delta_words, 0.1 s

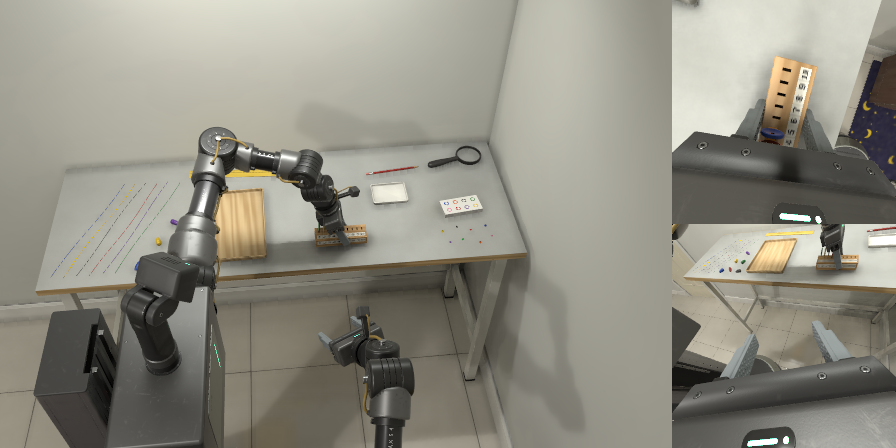R -5 1321 883, -43 53 73, 86 0 50, 76. L 11 1490 1329, 35 94 4, 11 0 -99, 49. Camera 1519, -1 74 68, 100 1 0

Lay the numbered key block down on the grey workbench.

R right 0 L down 6 near 1 tipaway 0 close 10
